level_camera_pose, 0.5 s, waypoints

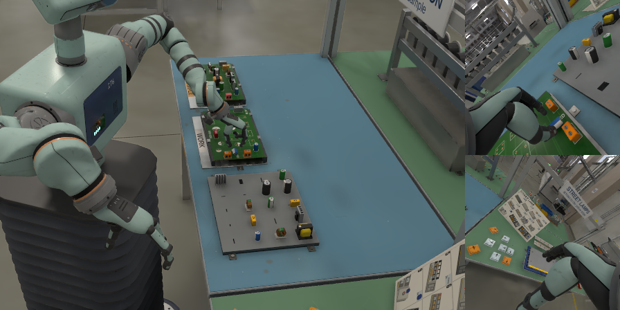R -123 618 562, 0 100 0, 96 0 -27, 81, tips 13 -10 103, 18 89 104, 3 90 105. L 52 985 1375, 1 100 -8, -99 0 -12, 14, tips 13 -21 104, 13 -57 106, 5 -36 62. Base. Camera 1040, 2 60 80, 100 -4 0
R469655391500600500596500473081t500500500i500500500m500500500 L513746594501600492401500488014t500500500i500500500m500500500 B500500500

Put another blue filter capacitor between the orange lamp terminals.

L513752594501600492401500488014
